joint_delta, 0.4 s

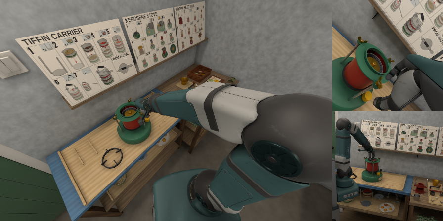R joints -28 -5 133 5 -9, 457 219 271, 19 0 -98, 81 56 16, 29, tips 15 17 124, 15 78 125, 6 44 74. Torso joints 624. Base. Camera 18 161 773, 65 -10 -75, -15 -99 0

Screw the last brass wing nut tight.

R510478528482586501t499499500m500500500 B500500500
